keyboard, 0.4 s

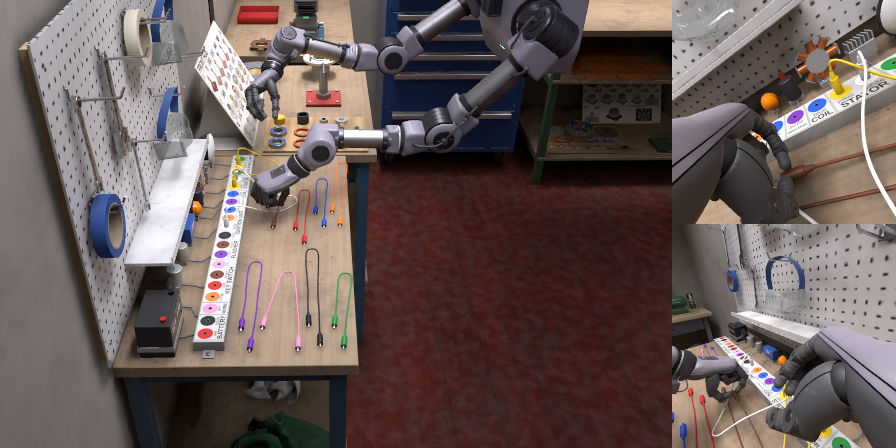R -183 823 1751, 27 71 -65, -80 -21 -56, 22, tips 15 28 125, 22 65 126, 5 66 125, -11 40 66, -27 38 59. L -178 974 1520, -19 98 3, 96 19 19, 2, tips 15 -31 109, 21 -52 110, 5 -44 63, -12 -43 56, -28 -40 51. Base. Camera 1000, 0 56 83, 100 0 0

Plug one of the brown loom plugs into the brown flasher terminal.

R> x1 L> d4 r30 w64 i17 q4 l10 x2
